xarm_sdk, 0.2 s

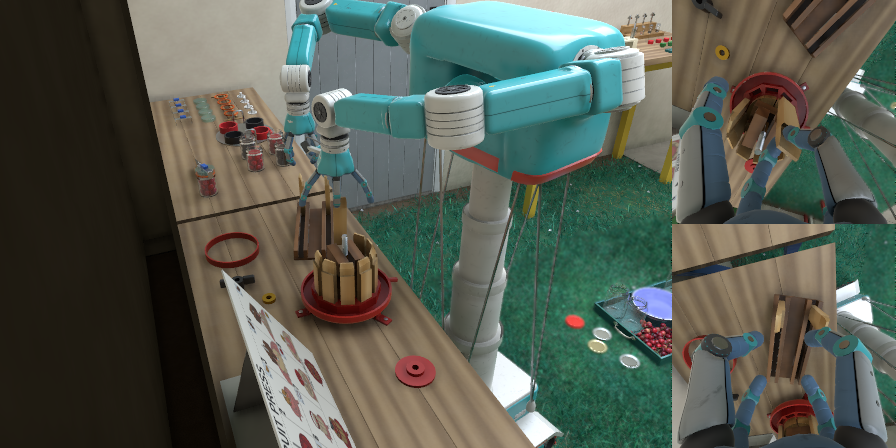R 323 -384 1019, 0 1 -100, -35 94 1, 60, tips 0 -36 123, 37 0 123, 0 37 123, -37 0 123. L 408 -77 1052, 1 1 -100, -50 -86 -1, 2, tips 0 8 123, 75 0 122, 0 -8 123, -75 0 122. Base. Camera 971 831 1664, -44 -72 -53, -84 54 -3
right.set_servo_cartesian([322.8, -383.8, 1019.1, 179.4, 0.1, -159.4])
right.set_gripper_position(402)
right.move_thumb(0.0, -36.4, 122.7)
right.move_index(36.6, 0.0, 123.2)
right.move_middle(0.0, 36.6, 123.0)
right.move_ring(-36.9, 0.0, 122.8)
left.set_servo_cartesian([408.2, -77.4, 1051.6, -179.3, -0.5, -30.2])
left.set_gripper_position(14)
left.move_thumb(0.0, 7.6, 122.8)
left.move_index(75.1, 0.0, 121.8)
left.move_middle(0.0, -7.9, 122.6)
left.move_ring(-75.1, 0.0, 121.8)
base.move(0.0, 0.0, 0.0)

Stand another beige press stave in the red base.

right.set_servo_cartesian([323.0, -383.8, 1019.1, 179.4, 0.1, -159.4])
right.set_gripper_position(401)
right.move_thumb(0.0, -36.7, 122.6)
right.move_index(36.6, 0.0, 123.1)
right.move_middle(0.0, 36.6, 122.9)
right.move_ring(-37.4, 0.0, 122.7)
left.set_servo_cartesian([406.9, -78.2, 1012.2, -179.3, -0.4, -30.7])
left.set_gripper_position(0)
left.move_thumb(0.0, -8.6, 112.6)
left.move_index(75.2, 0.0, 121.7)
left.move_middle(0.0, 15.9, 105.6)
left.move_ring(-75.2, 0.0, 121.7)
base.move(0.3, 0.0, 0.0)
